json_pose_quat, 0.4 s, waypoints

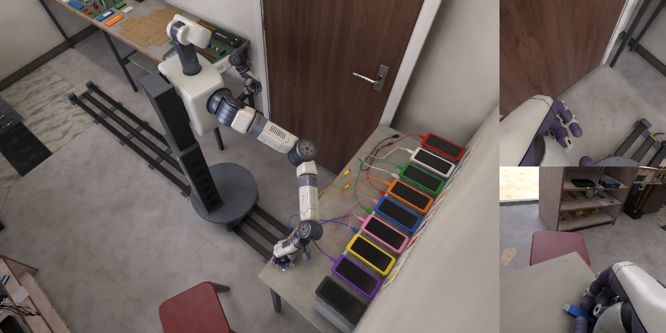R -97 -743 776, -24 -29 -93, -76 65 0, 2, tips 18 33 106, 19 56 108, 6 43 72, -10 40 64, -21 39 57. L 365 64 841, -51 -44 -74, -86 21 47, 14, tips 17 -26 106, 17 -67 108, 7 -43 74, -10 -40 66, -21 -39 60. Base. Camera -317 -1032 2104, 26 48 -84, 79 -60 -10
{"right": {"position": [-0.097, -0.743, 0.776], "rotation": [0.174, 0.409, -0.892, 0.081], "gripper": 0.002, "thumb": [0.018, 0.033, 0.106], "index": [0.019, 0.056, 0.108], "middle": [0.006, 0.043, 0.072], "ring": [-0.010, 0.040, 0.064], "little": [-0.021, 0.039, 0.057]}, "left": {"position": [0.365, 0.064, 0.841], "rotation": [0.360, 0.629, -0.689, -0.009], "gripper": 0.014, "thumb": [0.017, -0.026, 0.106], "index": [0.017, -0.067, 0.108], "middle": [0.007, -0.043, 0.074], "ring": [-0.010, -0.040, 0.066], "little": [-0.021, -0.039, 0.060]}, "base": [0.000, 0.000, 0.000]}

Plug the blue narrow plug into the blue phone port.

{"right": {"position": [-0.097, -0.743, 0.788], "rotation": [0.172, 0.415, -0.890, 0.081], "gripper": 0.000, "thumb": [0.017, 0.034, 0.104], "index": [0.020, 0.050, 0.105], "middle": [0.006, 0.043, 0.067], "ring": [-0.009, 0.040, 0.059], "little": [-0.020, 0.039, 0.054]}, "left": {"position": [0.365, 0.063, 0.841], "gripper": 0.015, "thumb": [0.017, -0.026, 0.107], "middle": [0.007, -0.043, 0.075], "little": [-0.021, -0.039, 0.059]}}
